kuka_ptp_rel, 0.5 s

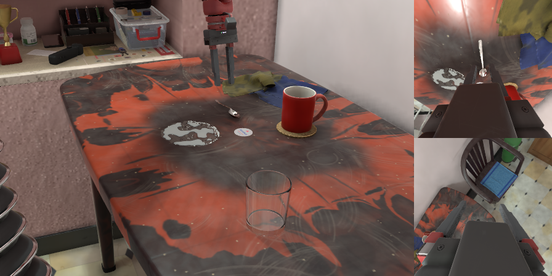R joints 41 33 -31 12 -1 -37 38, 748 -93 1241, 50 6 -87, -21 -96 -19, 80. L joints 29 13 29 9 54 -32 69, 321 605 797, 17 -14 -97, 66 75 1, 30. Torso joints 751. Camera 791 -563 1275, -36 81 -46, 91 41 1

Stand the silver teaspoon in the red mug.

R: PTP_REL {A1 0.14, A2 -0.03, A3 -0.08, A4 0.05, A5 -0.10, A6 -0.04, A7 -0.03}
L: PTP_REL {A1 3.72, A2 1.91, A3 -3.49, A4 -3.01, A5 -6.95, A6 2.44, A7 -6.17}
